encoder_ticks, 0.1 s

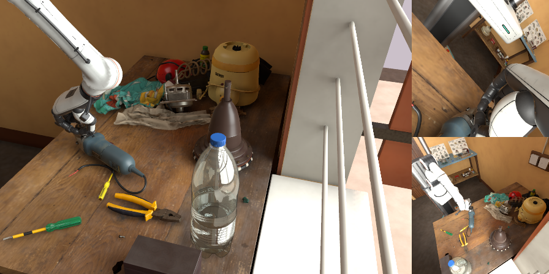R joints 5 38 104 -1 87 152, 485 56 824, 10 27 -96, -92 38 1, 0, tips 24 55 155, 26 77 157, 9 62 91, -14 58 81, -31 59 74. Torso joints 534. Base. Camera 711 -999 1511, 14 81 -56, 99 -15 3
2104,2480,3234,2041,3040,3775,0,24,55,155,26,77,157,9,62,91,-14,58,81,-31,59,74,534,0,0,2048

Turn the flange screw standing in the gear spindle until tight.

2086,2493,3209,1983,3076,3727,0,24,55,155,26,78,156,9,62,92,-14,58,82,-31,58,75,534,0,0,2048
